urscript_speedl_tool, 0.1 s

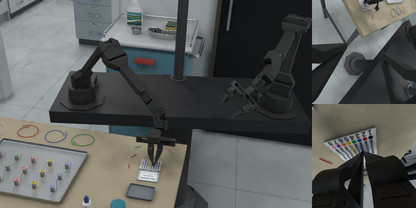R 20 930 1073, -7 89 -45, 99 1 -15, 2. L 317 783 1241, -70 70 -14, -50 -34 79, 66. Camera 953, 2 52 85, 100 -3 0

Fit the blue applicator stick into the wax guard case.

speedl(in_tool([0.010, -0.003, 0.017, 0.00, 0.00, 0.00]), a=5) # right
rq_move(255) # right
speedl(in_tool([0.000, 0.000, 0.000, 0.00, 0.00, 0.00]), a=5) # left
rq_move(0) # left
